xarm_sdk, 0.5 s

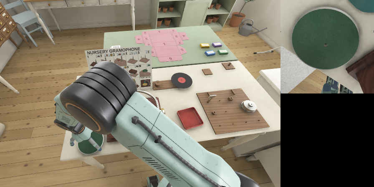R 300 442 43, 1 0 -100, 22 -98 0, 142, tips 0 -87 144, 75 43 144, -75 43 144. Base. Head -8 54. Camera 43 200 759, 58 -8 -81, -14 -99 0
arm.set_servo_cartesian([299.8, 441.9, 42.7, 179.9, -0.4, 12.5])
arm.set_gripper_position(850)
arm.move_thumb(0.0, -87.1, 143.9)
arm.move_index(75.4, 43.4, 143.9)
arm.move_middle(-74.8, 42.7, 144.2)
base.move(0.0, 0.0, 0.0)
head.move(-8.1, 54.0)

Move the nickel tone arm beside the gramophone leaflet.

arm.set_servo_cartesian([329.7, 409.0, 134.4, 179.7, -0.4, 35.3])
arm.set_gripper_position(714)
arm.move_thumb(0.0, -71.5, 146.7)
arm.move_index(55.7, 32.1, 146.6)
arm.move_middle(-56.2, 32.2, 146.8)
head.move(-8.3, 54.0)
